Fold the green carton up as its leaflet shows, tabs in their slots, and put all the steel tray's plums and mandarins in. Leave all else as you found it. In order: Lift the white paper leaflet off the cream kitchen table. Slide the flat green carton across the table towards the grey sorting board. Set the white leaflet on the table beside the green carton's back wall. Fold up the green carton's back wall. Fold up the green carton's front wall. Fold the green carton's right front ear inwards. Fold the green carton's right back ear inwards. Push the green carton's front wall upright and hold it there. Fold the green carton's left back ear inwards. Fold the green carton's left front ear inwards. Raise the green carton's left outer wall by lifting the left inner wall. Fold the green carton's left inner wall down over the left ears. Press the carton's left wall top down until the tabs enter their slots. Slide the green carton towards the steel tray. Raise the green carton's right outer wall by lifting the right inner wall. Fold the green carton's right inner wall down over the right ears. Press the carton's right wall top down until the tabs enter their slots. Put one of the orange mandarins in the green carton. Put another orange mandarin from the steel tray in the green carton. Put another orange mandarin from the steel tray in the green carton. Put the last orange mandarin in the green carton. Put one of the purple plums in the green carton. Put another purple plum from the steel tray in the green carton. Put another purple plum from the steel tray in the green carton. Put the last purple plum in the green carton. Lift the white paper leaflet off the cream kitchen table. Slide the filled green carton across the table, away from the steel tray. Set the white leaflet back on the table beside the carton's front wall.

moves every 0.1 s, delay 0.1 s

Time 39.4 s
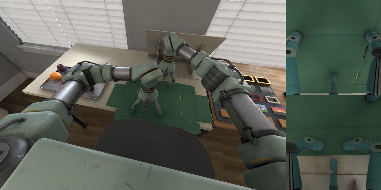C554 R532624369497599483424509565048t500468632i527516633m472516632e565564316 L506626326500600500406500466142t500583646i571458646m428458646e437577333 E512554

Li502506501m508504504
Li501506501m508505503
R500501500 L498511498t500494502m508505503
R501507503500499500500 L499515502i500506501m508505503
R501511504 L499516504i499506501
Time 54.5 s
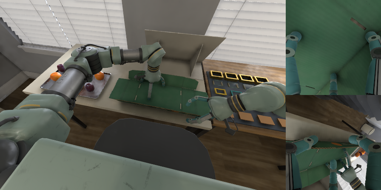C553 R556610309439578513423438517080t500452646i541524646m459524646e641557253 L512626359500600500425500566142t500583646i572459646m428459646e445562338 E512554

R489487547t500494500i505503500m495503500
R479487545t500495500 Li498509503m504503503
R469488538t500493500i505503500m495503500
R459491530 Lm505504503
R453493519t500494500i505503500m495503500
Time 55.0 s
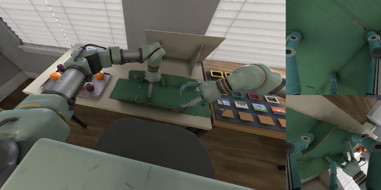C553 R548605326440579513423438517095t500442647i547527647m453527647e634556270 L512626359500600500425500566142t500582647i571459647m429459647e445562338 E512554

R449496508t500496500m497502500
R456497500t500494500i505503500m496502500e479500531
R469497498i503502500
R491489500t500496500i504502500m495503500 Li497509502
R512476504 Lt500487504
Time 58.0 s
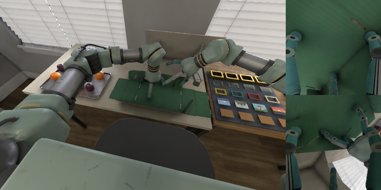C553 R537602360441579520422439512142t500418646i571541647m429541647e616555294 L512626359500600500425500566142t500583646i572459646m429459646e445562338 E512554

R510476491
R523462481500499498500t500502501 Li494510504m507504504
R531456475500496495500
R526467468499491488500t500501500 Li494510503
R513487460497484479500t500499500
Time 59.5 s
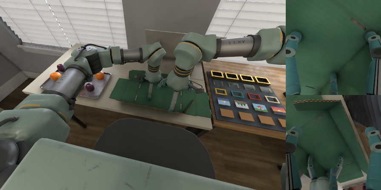C553 R534602327500600500405500470142t500418646i571541647m429541647e599530304 L512626359500600500425500566142t500582647i572459646m429459646e445562338 E512554

hold
Li493510503
R499502500 Li493510503
R500514500e499506502 Li493510504
R500529500
R500539502 Lm509503504
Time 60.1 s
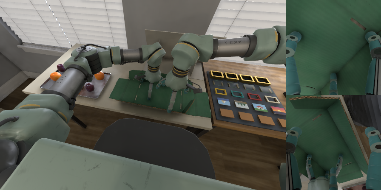C553 R533605327500600500405500470142t500418646i571541647m429541647e598531305 L512626359500600500425500566142t500582647i572459646m429459646e445562338 E512554

R500542505 Lt500488504
R502535511
R503529516 Li492510504
R503524515
R502522512
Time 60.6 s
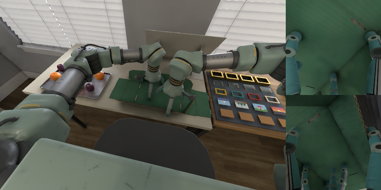C553 R534619330500600500405500470142t500418646i574543645m429541647e597540307 L512626359500600500425500566142t500582647i571459646m429459647e445562338 E512554

R501523507i496498502
R500522504i496497502 Lm509503503
R500523502i495497502
R500521502
R501520501
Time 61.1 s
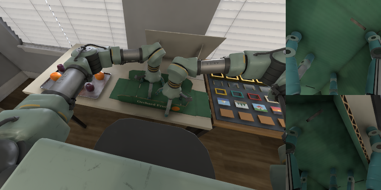C553 R534626333499600500405500470142t500417646i572541646m429541647e596545308 L512626359500600500425500566142t500582647i571459646m429459647e445562338 E512554

Rt500502501
R501519501m499500500 Li493510504
Ri497499502
Rt500503502
Ri496499502 Li494509504
hold
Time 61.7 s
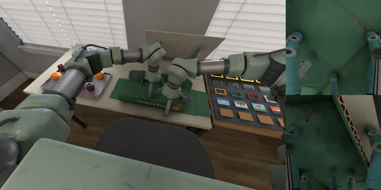C553 R534626334500600502404500471142t500417646i572541646m430541647e596545310 L512626360500600500425500566142t500582647i570460647m429460647e446562339 E512554

Rt500504502 L496509495t500489504m509502502
Rm498500500 L496488495i494509503
Ri495499502 L496466496
Rt500505502 L497445499i498506501m506501502
Rm498499500 L498433505500498496500t500504498i503496498m496499499
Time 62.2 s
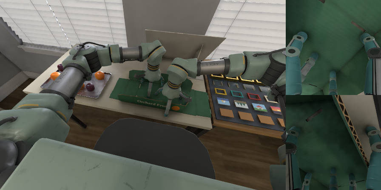C553 R535626334500600503404501471142t500417646i572541646m430541647e596545309 L511621358500600499425500566130t500573650i565467650m436461648e445560339 E512554

L495435514497494491500t500509497i506492497m493498498
L490445527494488484500t500509497m493498498
Ri494499502 L483459542491482476500i504495498
Rt500506502 L478471552489479471500t500499500i499499500m502502501
Rm497499499 L472480558488477468500t500491502i489506504m512507504
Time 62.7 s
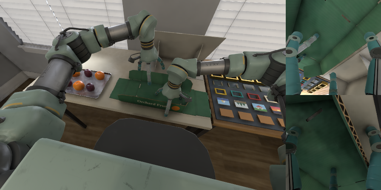C553 R534626334500600503404501471142t500417647i572541646m430541647e596545309 L509598367519598495418518555142t500581647i570460647m430459647e437550339 E512554

L470489558488477467500t500497500i497501500m502502500
Ri493499502m497498499 L470502554489478469500t500490502i487508503m513507503
Rt500507502 L475521543491482475500t500503498i505497497m496498497
L483542528495488485500t500500498i502499497m499499497
Rm498498500 L489548507t500501498i503498497m497498497
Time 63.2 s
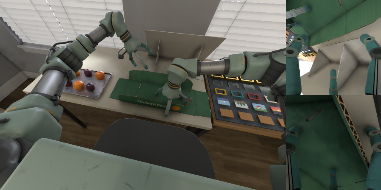C553 R535626333500600502404501471142t500417646i572541646m429542646e597545309 L498599388560580493423560524132t500575648i564463648m437464648e424564335 E512554

Ri492499503 L492533484t500497499m500500499
Rt500508503 L493513466500499499500t500495500i497501500m503502500
Rm499497501 L495498456i497502500e466518483
L501493453t500496500i497502500m504502500
Rt500509503i492499504 L511492455i497502500m503502500
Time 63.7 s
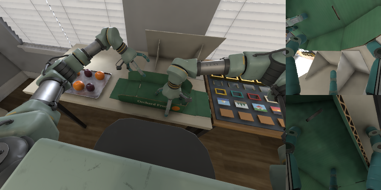C553 R535626333500600502404501470142t500417646i572541646m429542646e597545309 L496606378562579495424561522125t500570647i562464647m439465647e416572331 E512554

Ri491499504m499497501 L522493461t500499500i497502500m504502500
L533495469t500503500i497502500m503502500
Rt500510504 L541498480i497502500m504502500
L546501493i497502500m504502500
Rm500496501 L540503502i497502500m504503500
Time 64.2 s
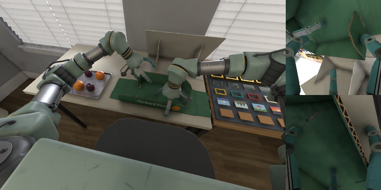C553 R535626334500600502405501470142t500417646i571541647m428541646e597545309 L506604365562579494424561522119t500573647i557467647m444468647e414576329 E512554

L526503505i496502500m504502500
Rt500510504 L506496502m504503500
Rt500511504i491498503 L484480498i496502500m504502500
L467466494i496502500m504503500
L453458490499500500500m503502500
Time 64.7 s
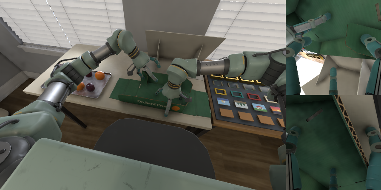C553 R535626333500600502405501470142t500417647i571541647m428542646e596545309 L510600365562579494424561522111t500573647i552470647m450471647e418574331 E512554

L449465479498500500500i496502500m504503500
Rm501495501 L449481461497501501500i496502500
L453497444496501501500i496502500m504502500
Rt500512503 L455508434495501501500i496502500m504502500
Ri490498502 L458514431494500501500i496502500m505502500
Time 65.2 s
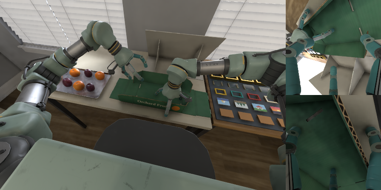C553 R535626334500600502405501470142t500417646i571541647m428542646e597545309 L492592352561579492424561521103t500572647i547473647m455474647e403571325 E512554

L460521433494500501500i496502500m504502500
Rm502495502 L466532444i496503500m504502500
Rt500513504i490497503 L477549464497501501500i496503500m504502500
Ri490497504m502494502 L491550489i496503500m504503498
L504534517i496502500m504502498
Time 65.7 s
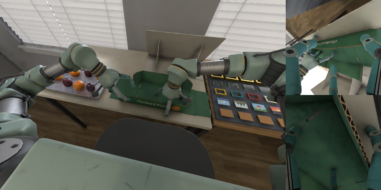C553 R535626334500600502405501470142t500417646i571542645m428542646e597545309 L479606329560579487423562517094t500572647i541476647m461478646e383577306 E512554

Ri489497504m503494502 L516515536i495502498m505503495
Ri489497504 L528505543i496502497
Rt500514505 L540504538i496502495m504502494
Ri489496505m503494503 L549505527i496503494
L554505510i496503494m503502494
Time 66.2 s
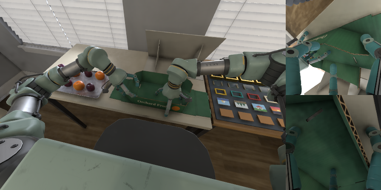C553 R535626334500600502405501470142t500417646i571541646m428542646e597545309 L487611341560579487423562517085t500573647i535480643m468481640e392580313 E512554

Rt500515505m503493503 L554506493i496503494m502501496
L546506484i496502494m504502495
Rm504493502 L530506485t500496500i497502496m502501498
L509499495t500482501i496502500m505503499
Ri488496504 L489485509
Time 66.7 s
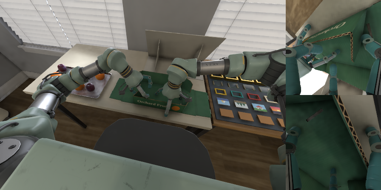C553 R535626334500600502405501470142t500417646i571541647m428542646e596545309 L505613339560579487423561517073t500569647i528484635m472484634e407585322 E512554

Rt500515505 L472471519500499501500t500485500i496502499m505503497
Rt500516505 L458463523500499503500t500490500i495503495m505503497
L448471524502500508500m504503497
Rm505492504 L441489526503500515500t500493499i497502496m502501498
Ri488495504 L437507529505500522500t500494499i498501498
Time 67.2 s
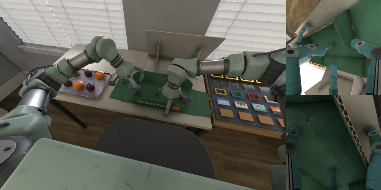C553 R535626334501600502405501470142t500418647i571541647m428542646e596545309 L489603347554583489419555518051t500550647i523487631m479488631e399574321 E512554

L436518531505500525500t500502500i505497502m494496502
Rt500516504 L437524532506500526500t500503500
L440530530505500525500t500505500i505497502
Rt500517504 L450536525505500521500t500505500
Rm505491503 L467544517503500514500t500506500
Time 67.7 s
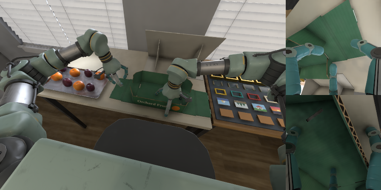C553 R535626334500600502405501470142t500418646i571541646m429542647e597545309 L463613359524597495405524521061t500553646i527484633m473484633e394565320 E512554

Ri487495504 L483546509502500508500t500507500
L493542504t500500502i489506495m511506495
Rt500517505i487494504m506491503 L498531502t500483500i479512487m520512487
L500521501t500471497i475515481m525515481
Lt500472496i483510488m517510488
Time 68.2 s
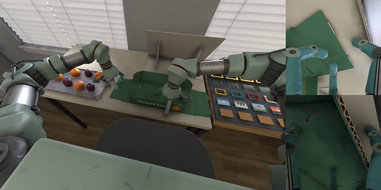C553 R535626334500600502405501470142t500417646i571541646m428541646e596545310 L457625363514599499403514520032t500549646i510494622m490494622e394568321 E512554

Lt500475495i494503498m506504498
Rm507492503 Lt500508502i518487511m482488511
Rt500518506i487494505 Lt500509498i520486512m480487512
Lt500509490i519488510m481488510
Lt500508489
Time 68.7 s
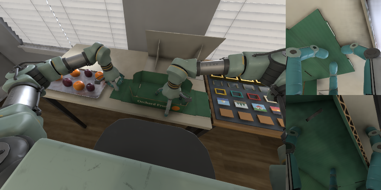C553 R535626334501600502405501470142t500418647i571541646m428541646e596545310 L458628362516599497404516521041t500530636i524487631m476486631e395570320 E512554

Rt500518505 Lt500507493
Ri486494505m507491504 L504500499t500502498
L509499498t500498503
Rm508490504 L513499497t500496504
Rt500517505 L515499497
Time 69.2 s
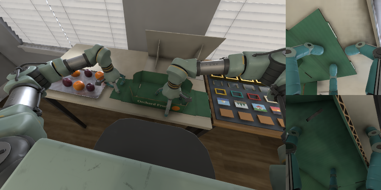C553 R535626334501600502405501470142t500418647i571541646m429541646e597545309 L460629361517598497404517521049t500534630i528485633m473484632e395571319 E512554

L516500497
Lt500496501
Ri485494505 L510503498t500492500
L506504499t500489499
Lt500487499
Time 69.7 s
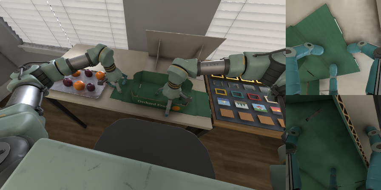C553 R535626334500600502404501470142t500417647i572541646m429541646e597545309 L462628361516599498403516521053t500540634i528484633m473484632e397570321 E512554

Rm508491504 L506504499t500486498
L507499499t500485498
L508492498t500485498
Rt500517505m509491505 L509486498t500484497
Ri484494506 L509482498t500482495
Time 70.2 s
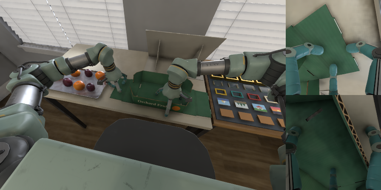C553 R535626334500600502404501470142t500417647i572541646m429541646e598545309 L462626360516599497403516520052t500539637i528484633m473484632e397569321 E512554

L510480498t500481493
Rt500517504 L511480498t500480493
Ri484495505 L512481498499501499500t500480492
L512483497t500480493
L512485497
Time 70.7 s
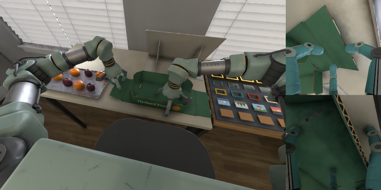C553 R535626334500600502404501470142t500417646i571541647m429541647e598545309 L463619360516599497403516520050t500536636i528484633m473484632e397566322 E512554

Rt500517505 L513486497t500484495
Rm509491504 L513488497
Ri484494504 L512490497t500493499
L499491501t500498501
Rt500517505 L484492504t500504501
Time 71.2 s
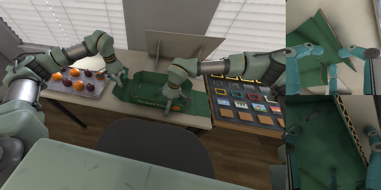C553 R535626334500600502405501470142t500418646i571541647m429541647e597545309 L467613359517599497404517521040t500520631i528484633m473484632e398563324 E512554

Rm509490503 L479493506t500510501
Rt500517505i484494505 L485496504t500510501
hold
Rm510490504 L499499501t500504500
hold
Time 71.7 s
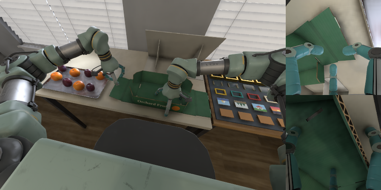C553 R535626334500600502405501470142t500418646i570541646m429541646e597545309 L461611360517598497404517521047t500531633i528484633m473484632e395562322 E512554

Lt500501500
Ri485494505 L499504501499500497500t500502503i502498503m497499504
Rm510489505 L495517503497500488500
L492529504495500479500t500503504i504497506m495497506
Rm511489505 L491536504495500477500t500504504m497498504
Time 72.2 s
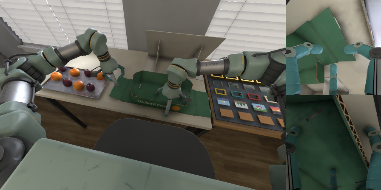C553 R535626334500600502405501470142t500418646i570541646m429541646e596545309 L460615361527596494406527521054t500534636i530482636m469483636e392566319 E512554

L494533503496500481500i504498505m497498505
Rm511489505 L498520502t500504505i503498504m497498504
L504508501499500494500t500504504i503498504m497498504
L512498499t500504506i503498505m497498505
Rt500517506i485494506 L519495497t500502503
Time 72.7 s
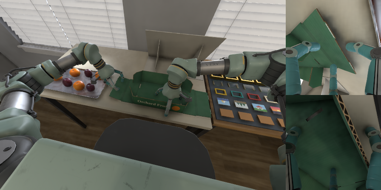C553 R535626334500600502404501470142t500418646i571541646m429541646e597545309 L460623361543590491412544520066t500540643i536479643m464479643e389573314 E512554

Rm511489506 L524494495t500506504i504498503m497498503
L526495494500500501500t500506503
Rt500517505 L526496494t500507502i504498501m496498501
L526498494500500502500t500506501i504498501m496498501
Ri486495504 L525499495500500503500t500507500i505498500m495497500
